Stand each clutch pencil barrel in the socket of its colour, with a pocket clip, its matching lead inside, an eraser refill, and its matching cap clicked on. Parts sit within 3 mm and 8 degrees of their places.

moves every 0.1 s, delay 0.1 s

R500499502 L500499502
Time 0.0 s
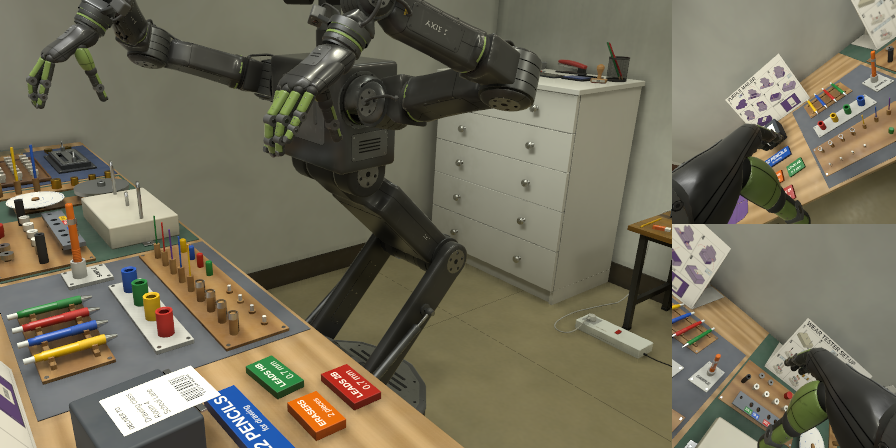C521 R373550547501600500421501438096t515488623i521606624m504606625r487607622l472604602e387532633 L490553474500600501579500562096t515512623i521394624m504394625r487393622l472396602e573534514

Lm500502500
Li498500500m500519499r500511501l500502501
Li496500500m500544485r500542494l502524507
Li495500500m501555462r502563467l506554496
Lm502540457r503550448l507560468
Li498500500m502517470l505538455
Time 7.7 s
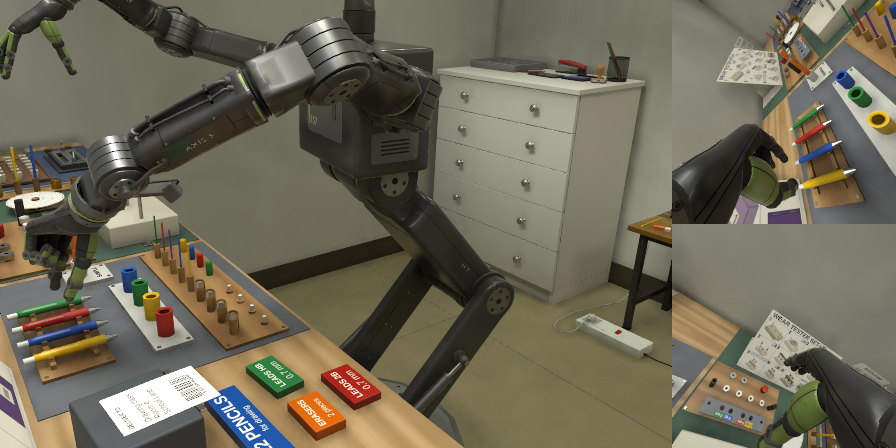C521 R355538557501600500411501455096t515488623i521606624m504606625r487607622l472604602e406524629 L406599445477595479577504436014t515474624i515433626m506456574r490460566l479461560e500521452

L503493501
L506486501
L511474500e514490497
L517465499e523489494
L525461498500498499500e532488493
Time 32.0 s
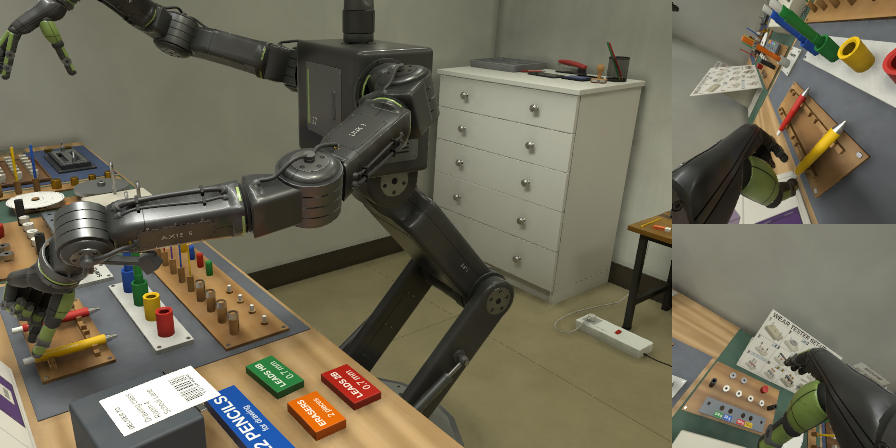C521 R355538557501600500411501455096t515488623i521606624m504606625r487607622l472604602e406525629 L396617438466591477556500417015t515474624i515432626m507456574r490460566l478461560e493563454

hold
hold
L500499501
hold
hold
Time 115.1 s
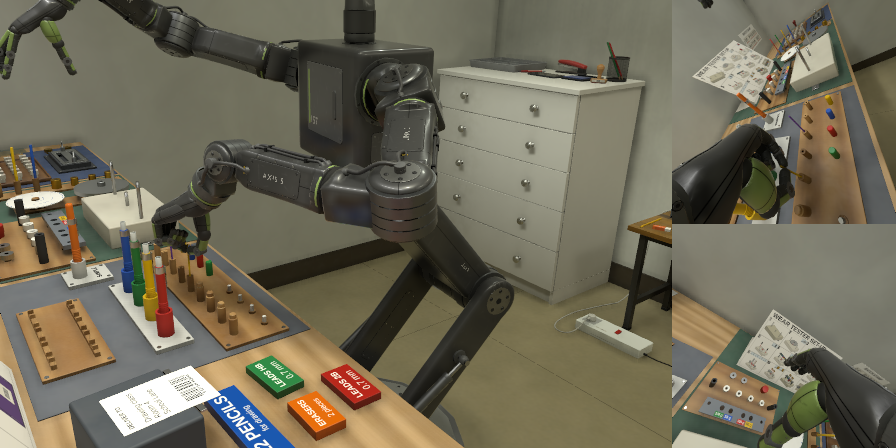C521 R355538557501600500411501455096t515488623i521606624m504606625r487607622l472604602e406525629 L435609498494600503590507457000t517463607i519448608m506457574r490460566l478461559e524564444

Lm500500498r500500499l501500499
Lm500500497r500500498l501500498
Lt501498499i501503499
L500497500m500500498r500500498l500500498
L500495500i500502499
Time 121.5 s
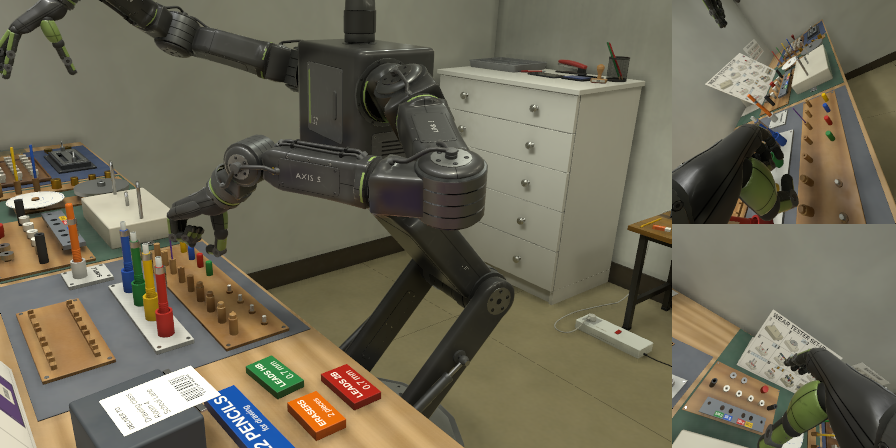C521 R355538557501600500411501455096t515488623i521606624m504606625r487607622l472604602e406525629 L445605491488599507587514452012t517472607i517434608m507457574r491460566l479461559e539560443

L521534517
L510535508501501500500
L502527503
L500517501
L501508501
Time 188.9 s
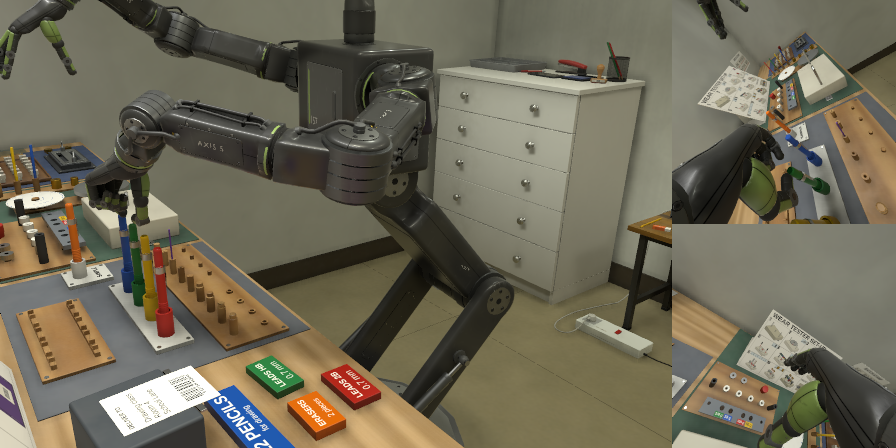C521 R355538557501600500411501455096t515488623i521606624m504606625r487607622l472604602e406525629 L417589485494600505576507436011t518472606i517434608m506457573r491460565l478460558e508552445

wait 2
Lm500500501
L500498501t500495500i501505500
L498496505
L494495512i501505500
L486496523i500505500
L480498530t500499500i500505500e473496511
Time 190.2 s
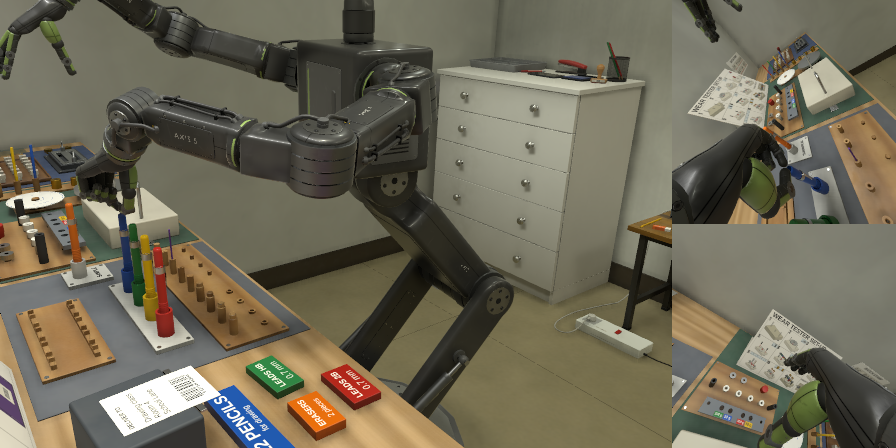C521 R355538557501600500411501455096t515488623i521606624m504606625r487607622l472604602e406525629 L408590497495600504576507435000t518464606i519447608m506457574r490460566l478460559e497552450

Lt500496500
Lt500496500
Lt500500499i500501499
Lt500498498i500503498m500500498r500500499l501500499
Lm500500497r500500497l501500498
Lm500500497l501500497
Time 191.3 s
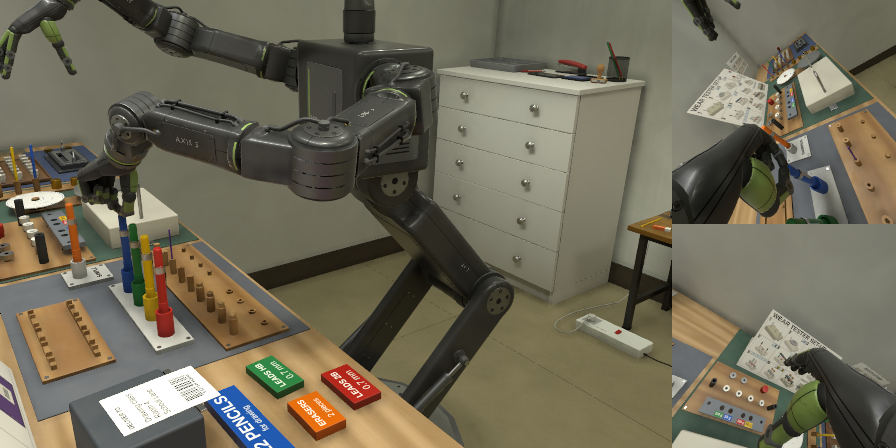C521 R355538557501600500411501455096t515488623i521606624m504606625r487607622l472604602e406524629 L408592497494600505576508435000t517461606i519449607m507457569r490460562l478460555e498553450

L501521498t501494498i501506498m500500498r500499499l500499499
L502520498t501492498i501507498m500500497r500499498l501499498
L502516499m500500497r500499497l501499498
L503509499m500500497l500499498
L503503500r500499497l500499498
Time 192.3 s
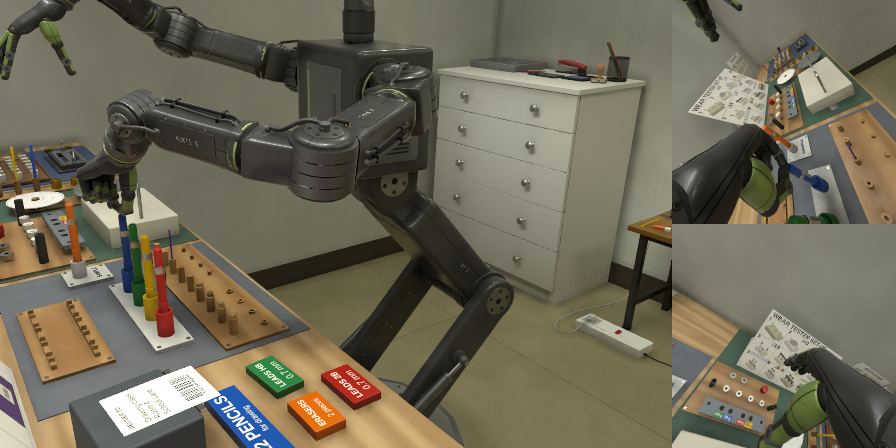C521 R355538556501600500411501455096t515488623i521606624m504606625r487607622l472604602e406525629 L409590496495600505576507435000t517460606i519450607m507456563r490458556l478458551e498552449

L521500471e524500490
L515505479e518499493
L508510489e509503497
L503514496
L500516499t501497499i501503499m500499498r499499498l500499498
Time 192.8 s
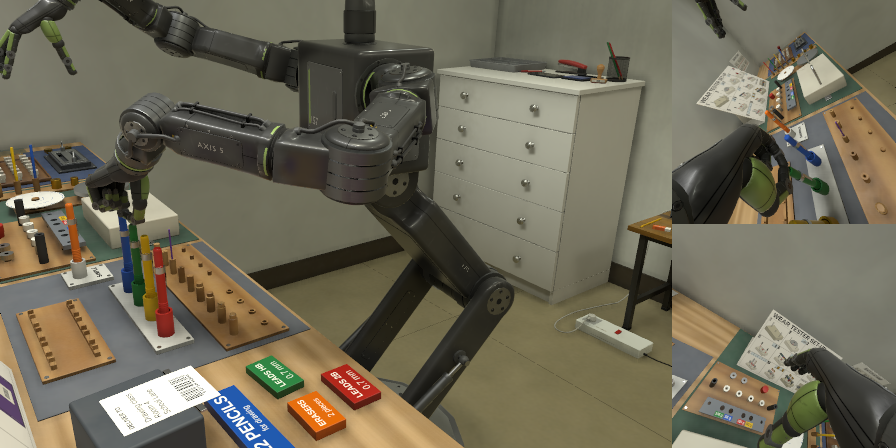C521 R355538556501600500411501455096t515488623i521606624m504606625r487607622l472604602e406525629 L417591485495600505576507435000t517460606i519450607m507455563r490457556l478458551e508553445

L501520500m500500501r500501501l501500500
L501521500t501494498i501505498r500501502l501501502
L502521499t501493498i501507498r500501502l501501502
L502517499
L502510500m500500499r500499499l500499499
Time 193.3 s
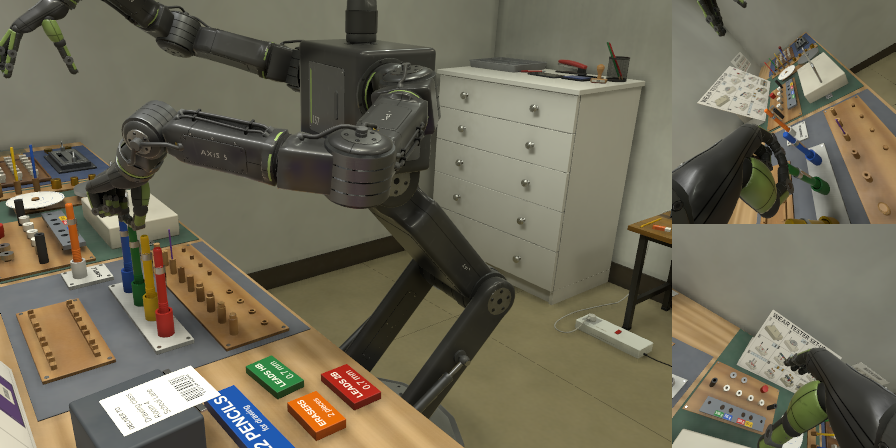C521 R356538557501600500411501455096t515488623i521606624m504606625r487607622l472604602e406525628 L416592485493600505576509436000t518460604i520449605m507455564r490458557l478459552e509554445

L502504501
L502497501
L503492499
L506488497
L512489487t501492496
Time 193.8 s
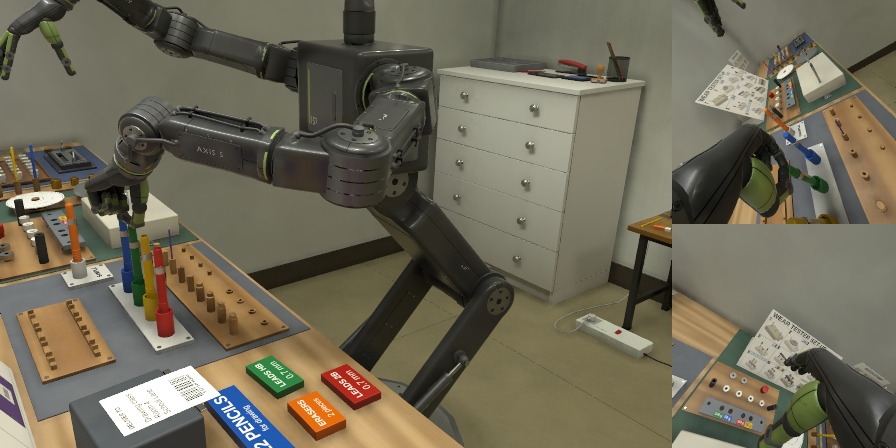C521 R355538556501600500411501455096t515488623i521606624m504606625r487607622l472604602e406525628 L417591484495600505576507435000t517460606i520450607m507455563r490457556l478458551e508553445

L520494474
L521500471e523499494
L515505479e517498496
L507510489
L502514496t501494497i501505497m500499499r499500498l500500499
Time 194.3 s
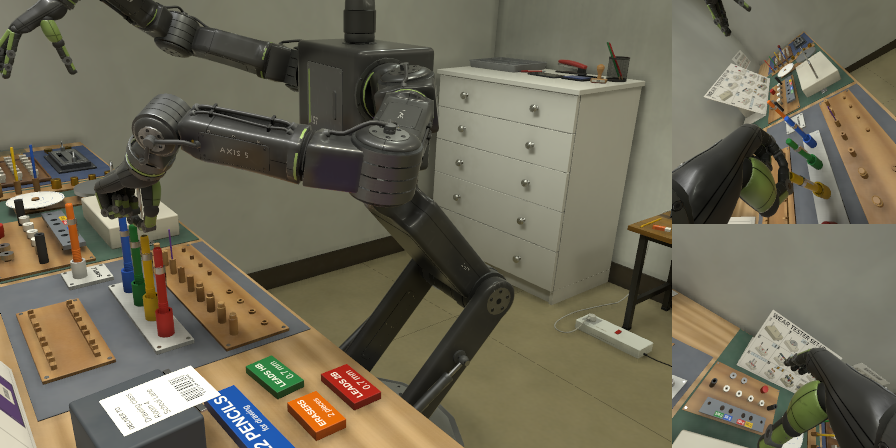C521 R355538556501600500411501455096t515488623i521606624m504606625r487607622l472604602e406524629 L425590474494600505576507436000t517460606i519450607m507455563r490457556l478458551e518552443

L500516500t501498499i501500499r500500499
L501519501t501497499i501502499m500500502r500501502l501501501
L502521500t501494498i501506498m500501503l501501502
L502520499t501493498i500508498m500501502r500500501
L502516499
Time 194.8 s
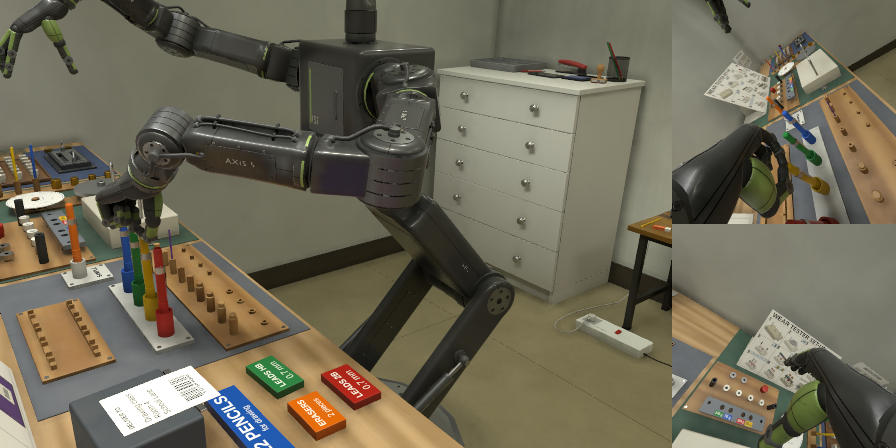C521 R356538557501600500411501455096t515488623i521606624m504606625r487607622l472604602e406525628 L425593473493600505576509436000t518460604i521449605m507455564r490458557l478459552e519554443

L502509500i499507499m500500499r500499499l500499499
L503502501t500493499i498505500
L503496501m500499499
L504491499i499506498r500500499
L505488497m500500499
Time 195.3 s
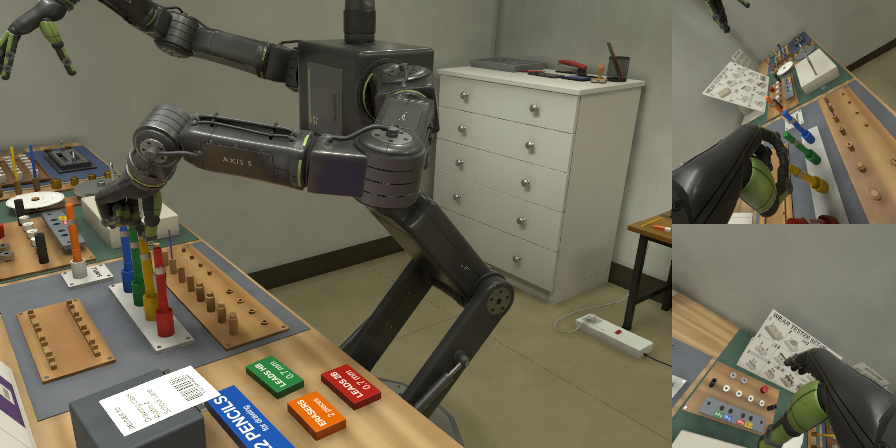C521 R355538556501600500411501455096t515488623i521606624m504606625r487607622l472604602e406525628 L425592472495600505576507436000t517459605i522451606m507455564r490457557l478458551e519553443

L511489488
L520494474t502493496
L521499471
L515505479
L507510489
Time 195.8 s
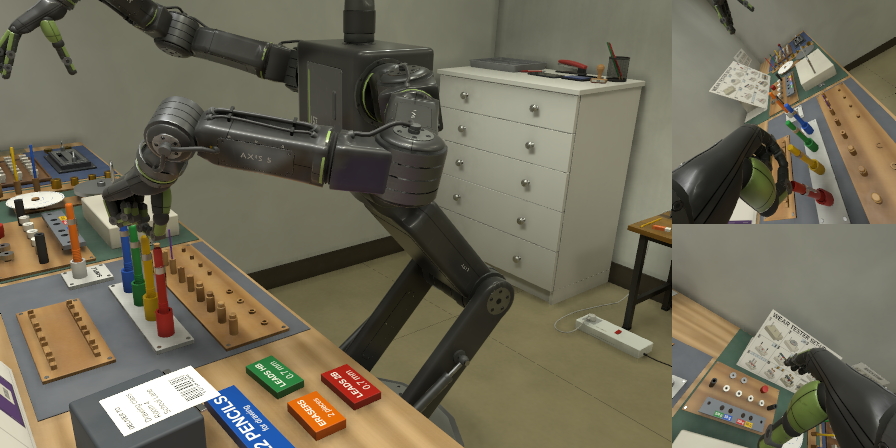C521 R355538557501600500411501455096t515488623i521606624m504606625r487607622l472604602e406525629 L432589463494600505576507436000t516460606i520450607m507455563r490457556l478458551e526552442

L502515497t502495497i501505497m500499499r499499499l500500499
L501516500t501499499i500501499r499500499
L502519500t502498499i500502499m500501502r500501502l501501501e500502500
L502520499t502494498i500505498m500501503l501501502
L502519499t502493499i500507499m500501502r500500501
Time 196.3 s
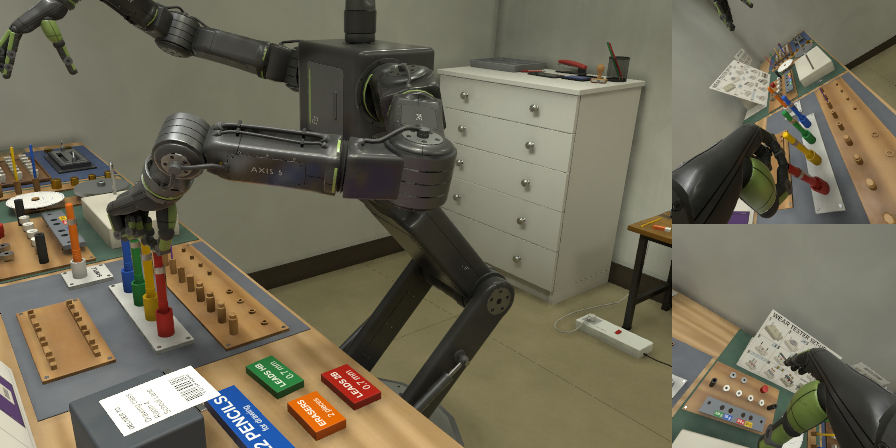C521 R355538557501600500411501455096t515488623i521606624m504606625r487607622l472604602e406525628 L433593460493600505576509436000t516460603i520450605m507455562r490457556l478458551e528553442

L502516499i500507499
L502509500t501500503i498499503m499501510r500502509l500502507
L502502501t500499503
L502496502
L502492502t501498502
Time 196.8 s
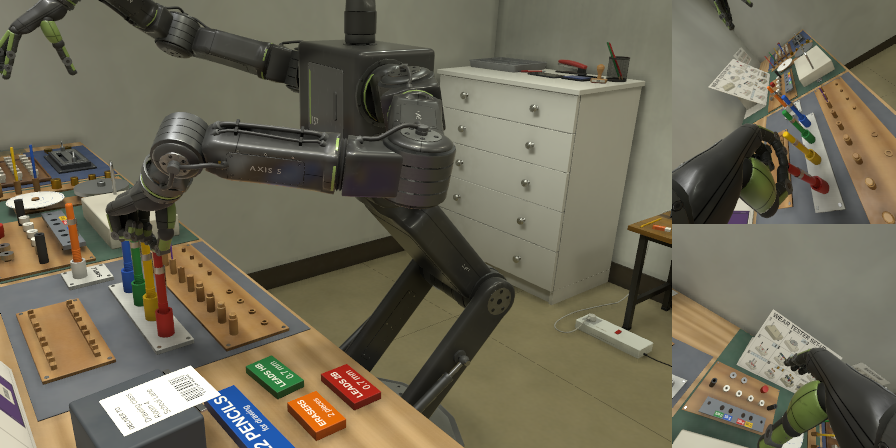C521 R355538557501600500411501455096t515488623i521606624m504606625r487607622l472604602e406525628 L433592460494600505576507436000t517460604i521449606m506457572r490460564l478461558e527552442

L502489502t501500500
L502490501t501497498i500504498m500500499r500500498l501500499
Lt501494496i501507496m501500497r500500497l501499497
Lt502492496i502508496r500500497
L500499501m500500497r500500497l501499497
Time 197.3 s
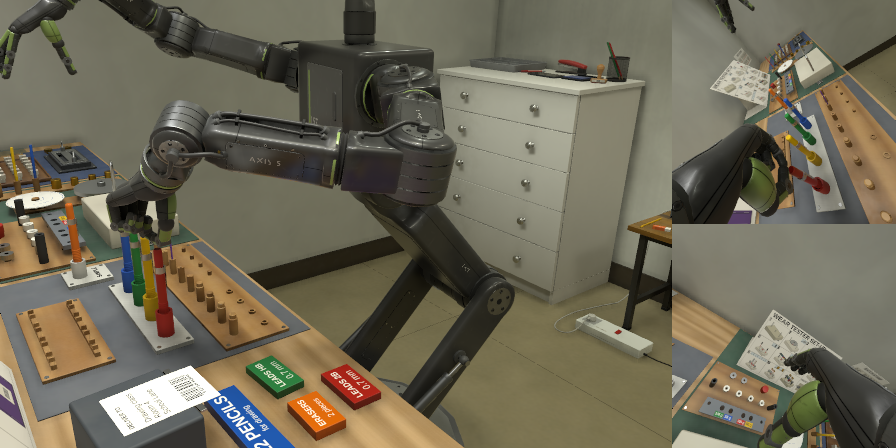C521 R355538556501600500411501455096t515488623i521606624m504606625r487607622l472604602e406525628 L434589460495600505576507436000t517460606i519449607m506457573r490460565l479461558e528551441

Lm500500497r500500497
Lm500500497r500500497l500500498
Lt501497499i497502499m500500497r500500497l500500498
Lt500499499i497500500m500500497l500500498
Lm500499498r500499498l500499499
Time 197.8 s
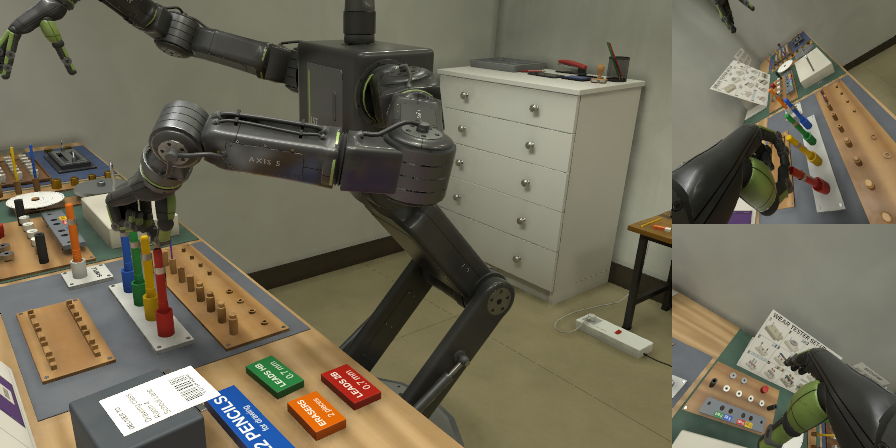C521 R355538556501600500411501455096t515488623i521606624m504606625r487607622l472604602e406525628 L434589460495600505576507436000t517459606i522450607m507457568r490460560l479460554e527551441

L501499502r500499500
Lm500500501l500500501
Lr500500501
Lm500500502l500501501
Lr500500501
L501498501t501499499i501501499l501500501
L501494501t500505502i499494501m500500502r500500502l501500502
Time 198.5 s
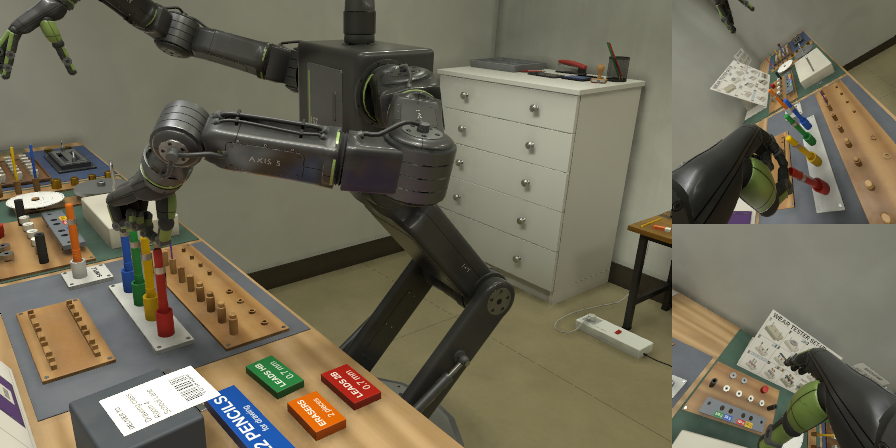C521 R355538556501600500411501455096t515488623i521606624m504606625r487607622l472604602e406525628 L434589460495600505576507436000t517460606i520449608m507456568r490459560l478460554e528551441

L502487501t498517503i498480502m500501504r500500503l500500502
L508479501t497523503i496473502m500500505r499500504
L515473502t498521500i497478500m500500504r500500502l500500502
L524473503t500512499i498489499r500500502
L532476504r500500502l500500502
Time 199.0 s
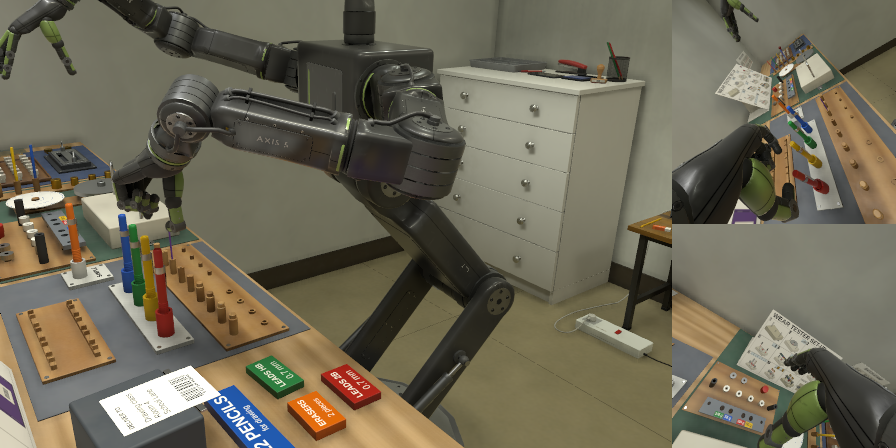C521 R355538556501600500411501455096t515488623i521606624m504606625r487607622l472604602e406525628 L438580461495600505576507436030t514484609i516421609m507456573r490459564l478460557e530549441

L534480504t501501500
L531482503t501499500i500501500r500501501l500500501
L523487502
L514492502
L506496502l501501501
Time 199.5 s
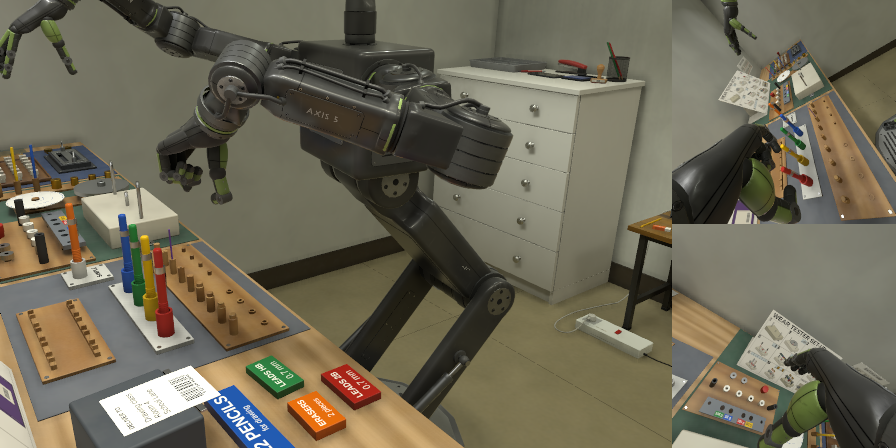C521 R355538556501600500411501455096t515488623i521606624m504606625r487607622l472604602e406525628 L453571462494600505576507436032t516485608i516420609m507456574r490460566l478460559e544546442

hold
hold
hold
hold
hold
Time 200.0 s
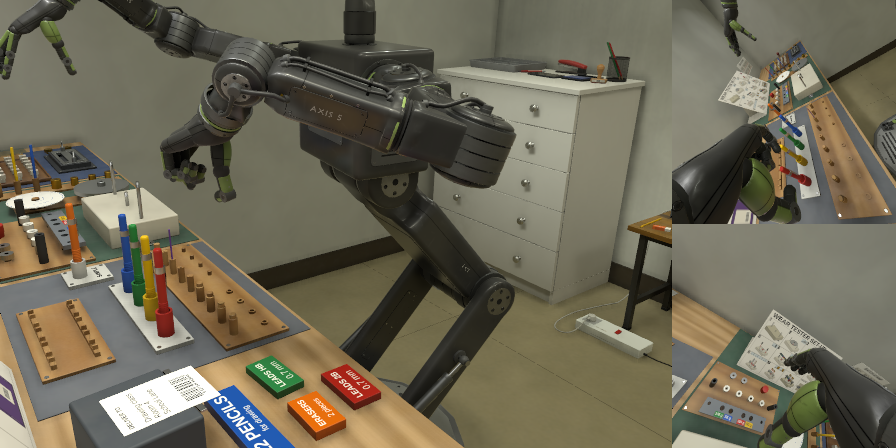C521 R355538556501600500411501455096t515488623i521606624m504606625r487607622l472604602e406525628 L454570462495600505576507436032t516485608i516421609m507456574r490460566l479461560e545546442

hold
hold
hold
hold
hold
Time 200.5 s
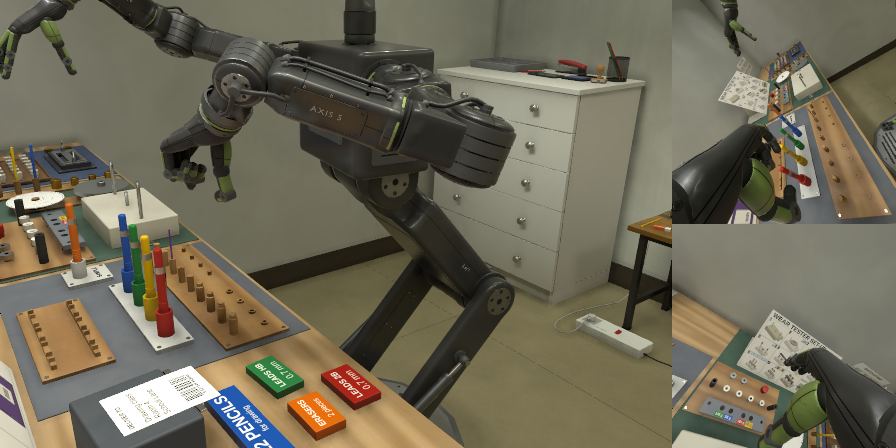C521 R355538556501600500411501455096t515488623i521606624m504606625r487607622l472604602e406525628 L454570462495600505576507436032t516485608i516421609m507456574r490460566l479461560e545546442

done
